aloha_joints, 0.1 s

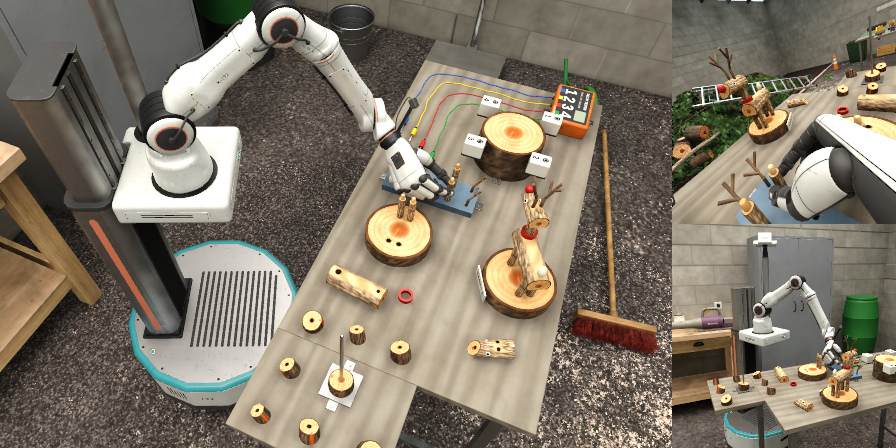R joints -19 48 103 101 -64 51, 767 19 919, 81 -6 -58, -8 -100 0, 6, tips 21 46 177, 22 83 179, 9 62 105, -14 57 93, -30 55 84. Torso joints 595. Base. Camera 450 -933 2026, 0 60 -80, 100 -1 0
[-0.327, 0.834, 1.798, 1.757, -1.117, 0.896, 0.04, 0.021, 0.046, 0.177, 0.022, 0.083, 0.179, 0.009, 0.062, 0.105, -0.014, 0.057, 0.093, -0.030, 0.055, 0.084, 0.595, 0.000, 0.000, 0.000]

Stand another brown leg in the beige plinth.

[-0.327, 0.834, 1.798, 1.757, -1.117, 0.896, 0.00, 0.021, 0.049, 0.177, 0.023, 0.078, 0.179, 0.009, 0.062, 0.105, -0.014, 0.057, 0.093, -0.030, 0.056, 0.084, 0.595, 0.000, 0.000, 0.000]
